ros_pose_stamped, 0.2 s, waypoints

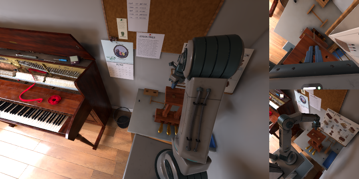R 539 32 393, -1 0 -100, 75 -66 -1, 5. Base. Camera -2 172 920, 62 18 -76, 28 -96 0
pose: {position: {x: 0.5393, y: 0.0319, z: 0.3933}, orientation: {x: -0.910, y: -0.414, z: 0.003, w: 0.002}}
gripper: {position: 0.0055}
base: {forward: 0.0000, left: 0.0000, turn_left: 0.000}

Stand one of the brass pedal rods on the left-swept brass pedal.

gripper: {position: 0.0205}
